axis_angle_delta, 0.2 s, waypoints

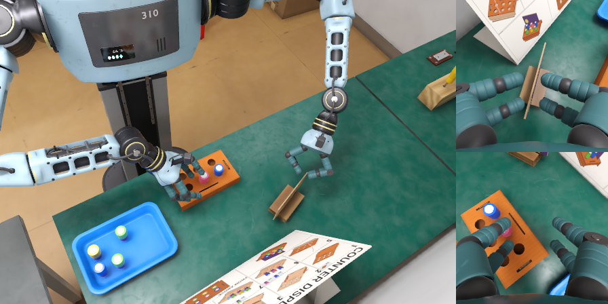R 331 62 103, 28 58 -76, 89 -45 -1, 53, tips 19 -35 131, 19 35 131, -19 35 131, -19 -35 131. L 421 340 128, 53 -53 -66, -71 -70 0, 18, tips 18 17 109, 19 -17 109, -19 -17 109, -19 17 109. Base. Camera 749 -89 974, -47 27 -84, 37 92 9

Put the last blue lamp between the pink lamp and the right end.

right position: 2.9 -6.4 0.2; rotation: -0.32 0.18 -0.93 4.3; gripper: 5.4; thumb: 0.0 0.0 0.0; index: 0.0 0.0 0.0; middle: 0.0 0.0 0.0; ring: 0.0 0.0 0.0
left position: 0.0 0.0 0.0; rotation: 0.89 0.10 0.44 0.1; gripper: 1.8; thumb: 0.0 0.0 0.0; index: 0.0 0.0 0.0; middle: 0.0 -0.1 0.1; ring: 0.0 0.0 0.0
base: 0.0 0.0 0.0
